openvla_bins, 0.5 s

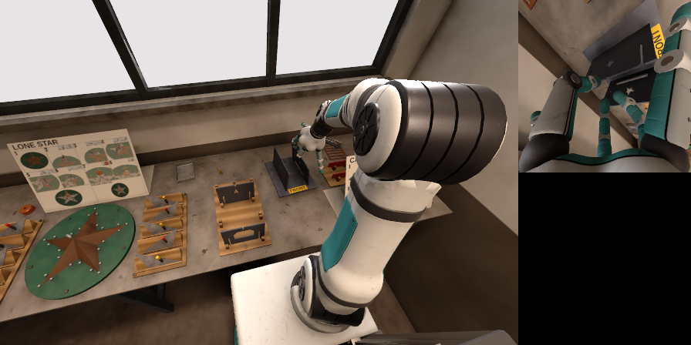R 188 -95 825, -12 32 94, -96 22 -20, 30, tips 0 -23 147, 111 -36 131, 13 18 147, -13 19 146, -112 -37 130. Base. Camera 750, 0 -65 -76

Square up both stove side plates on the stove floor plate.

129 132 136 128 128 128 41 128 131 128 128 128 128 126 125 128 130 125 128 128 128 128 128 128 128
